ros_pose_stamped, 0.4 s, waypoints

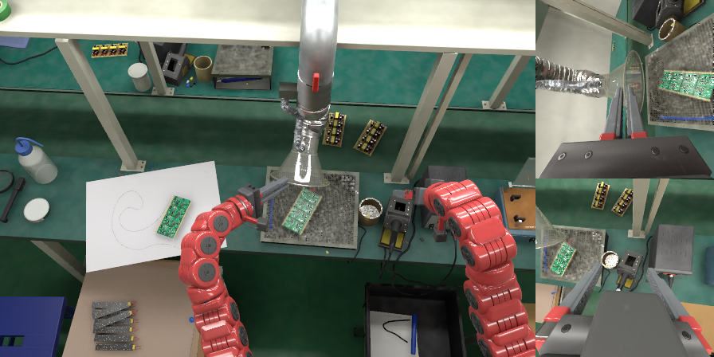R 729 -72 243, 49 12 -87, 3 -99 -12, 80. L 756 254 218, 68 -66 -32, -49 -8 -87, 5. Camera 161 217 1320, 48 6 -87, 8 -100 -3
right_pose: {position: {x: 0.7294, y: -0.0721, z: 0.2427}, orientation: {x: -0.966, y: 0.000, z: -0.251, w: 0.063}}
right_gripper: {position: 0.0800}
left_pose: {position: {x: 0.7565, y: 0.2536, z: 0.2176}, orientation: {x: -0.461, y: 0.667, z: -0.574, w: 0.113}}
left_gripper: {position: 0.0049}

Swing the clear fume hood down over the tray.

right_pose: {position: {x: 0.7311, y: -0.0733, z: 0.2418}, orientation: {x: -0.967, y: -0.001, z: -0.247, w: 0.062}}
left_pose: {position: {x: 0.7570, y: 0.2537, z: 0.2167}, orientation: {x: -0.460, y: 0.667, z: -0.574, w: 0.117}}
left_gripper: {position: 0.0239}
